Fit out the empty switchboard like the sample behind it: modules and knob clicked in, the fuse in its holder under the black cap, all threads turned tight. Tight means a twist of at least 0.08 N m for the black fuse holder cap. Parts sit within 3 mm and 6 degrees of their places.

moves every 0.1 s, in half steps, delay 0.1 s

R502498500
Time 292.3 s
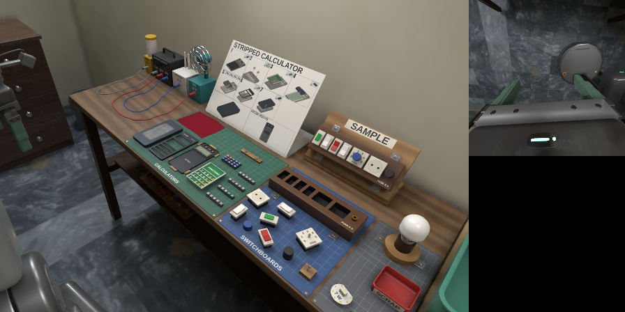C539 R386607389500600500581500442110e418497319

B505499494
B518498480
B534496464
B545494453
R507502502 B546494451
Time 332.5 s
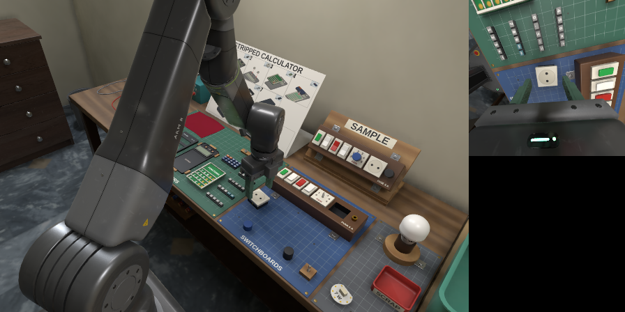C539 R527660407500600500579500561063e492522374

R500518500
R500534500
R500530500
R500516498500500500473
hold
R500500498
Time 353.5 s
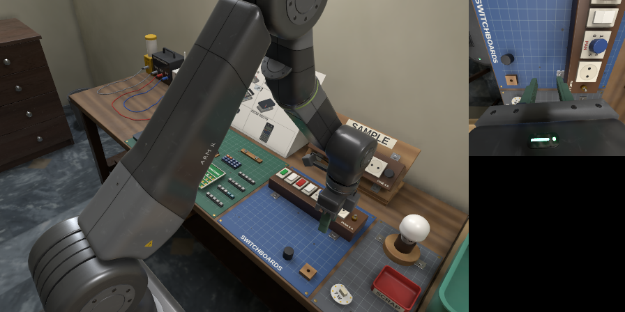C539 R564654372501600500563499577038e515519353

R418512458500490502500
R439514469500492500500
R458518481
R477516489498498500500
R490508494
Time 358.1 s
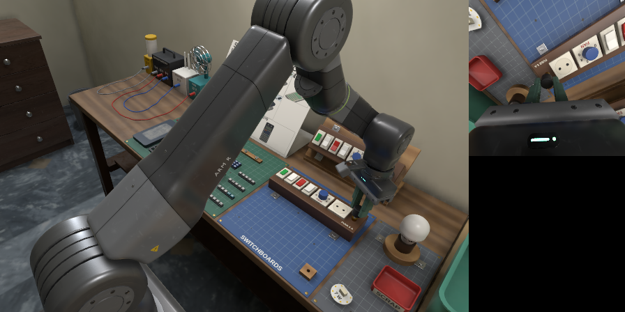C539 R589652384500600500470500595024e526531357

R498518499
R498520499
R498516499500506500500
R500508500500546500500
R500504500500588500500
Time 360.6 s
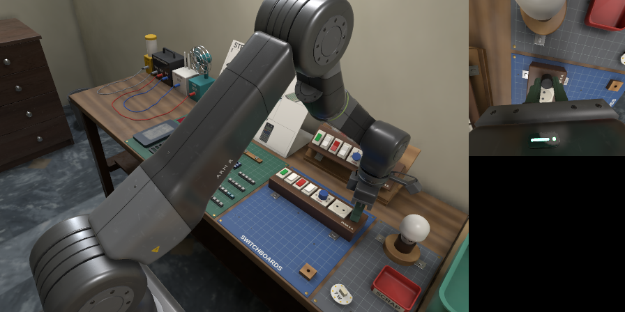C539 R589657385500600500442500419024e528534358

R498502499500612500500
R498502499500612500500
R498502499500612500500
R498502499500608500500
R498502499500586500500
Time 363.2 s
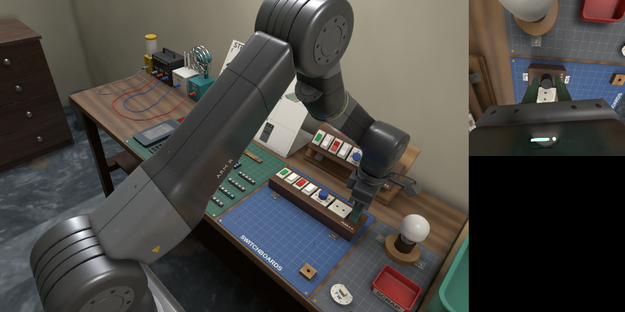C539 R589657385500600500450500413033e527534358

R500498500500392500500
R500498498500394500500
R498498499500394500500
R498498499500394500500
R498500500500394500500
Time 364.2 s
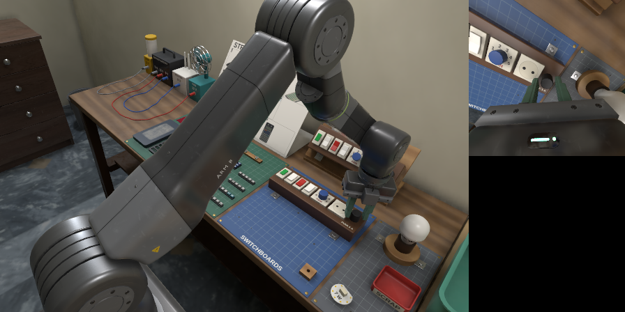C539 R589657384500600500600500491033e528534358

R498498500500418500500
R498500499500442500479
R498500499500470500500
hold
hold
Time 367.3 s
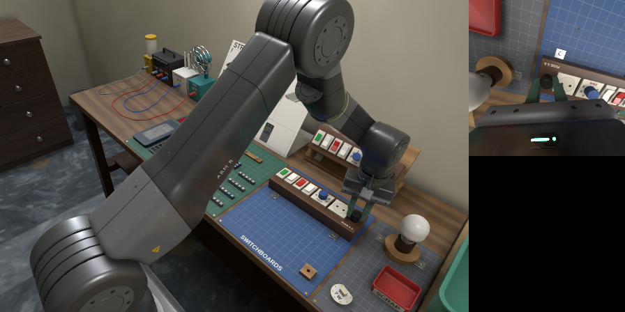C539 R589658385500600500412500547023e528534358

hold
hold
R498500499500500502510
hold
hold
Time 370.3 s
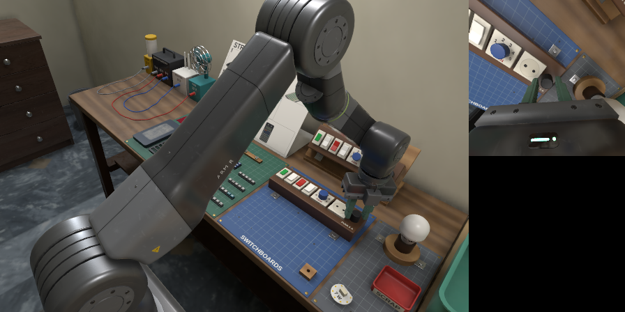C539 R589658384500600500600500495033e528534358

hold
hold
R498498500500508500500
R498500500500548500500
R498502500500592500500
R498502500500614500500
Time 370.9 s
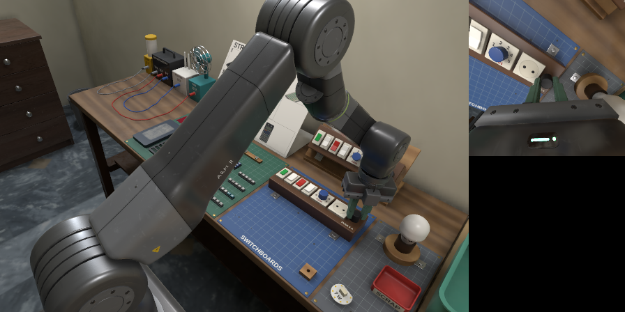C539 R589657384500600500598500480024e528534358

R498502500500618500500
R498502500500616500500
R498502500500616500500
R498502500500618500500
R498502500500618500500
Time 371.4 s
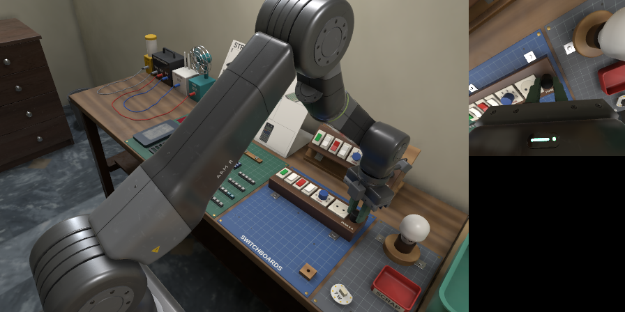C539 R589658385500600500529500404024e528534358

R500502500500616500500
R500502498500616500500
R500502498500618500500
R498502499500618500500
R498502499500618500500
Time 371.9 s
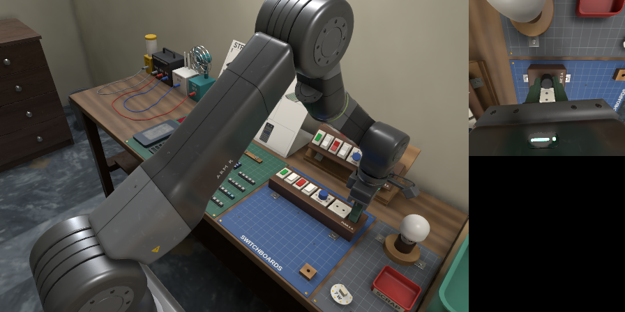C539 R589658385500600500428500431024e528534358

R498502499500612500500
R498502499500590500500
R498502499500566500500
R498500499500536500500
hold
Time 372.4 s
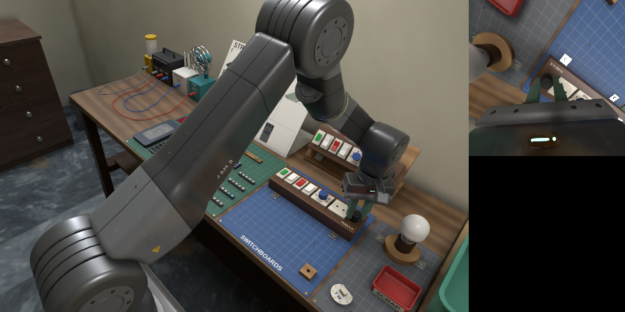C539 R589658385500600500401500512024e528534359

hold
R498500499500504500513
hold
hold
hold
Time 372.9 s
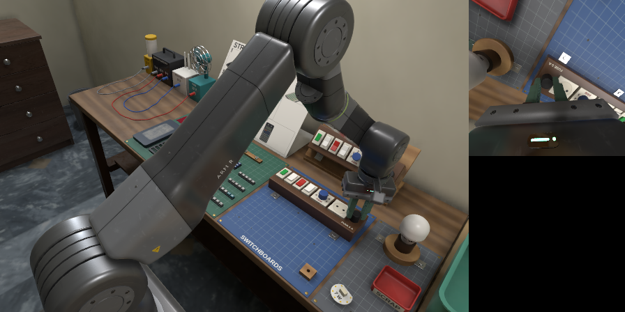C539 R589658385500600500401500516023e528534359

R500494498
R500474498
R498450499
R495424495
R489412490
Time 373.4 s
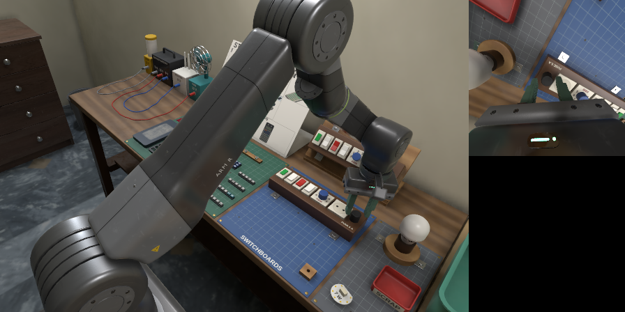C539 R589653384500600500402500518036e526531357

R484416485
R479430480
R478446478
R481462482
R487480491
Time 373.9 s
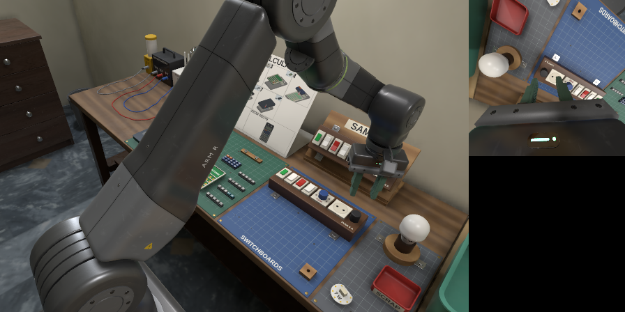C539 R585633380500600500402500518036e517519350

hold
hold
hold
hold
hold
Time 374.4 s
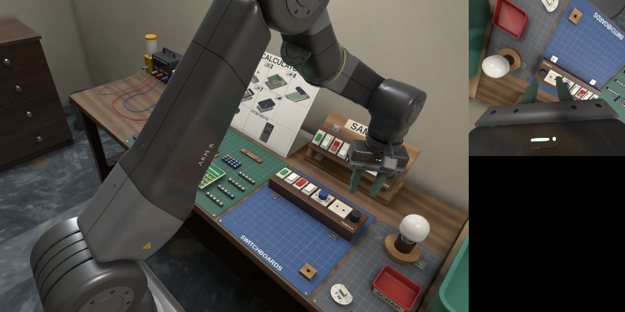C539 R584631379500600500402500518036e515517348

hold
hold
hold
hold
hold
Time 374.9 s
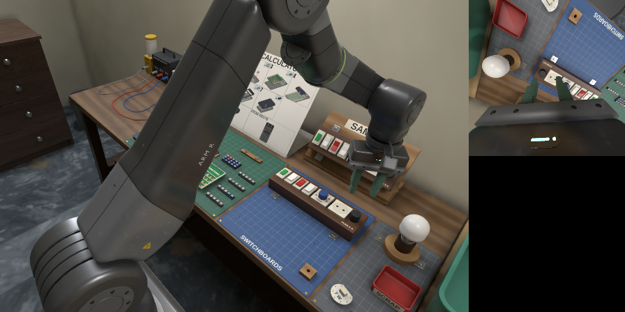C539 R584631379500600500402500518036e515517348

done
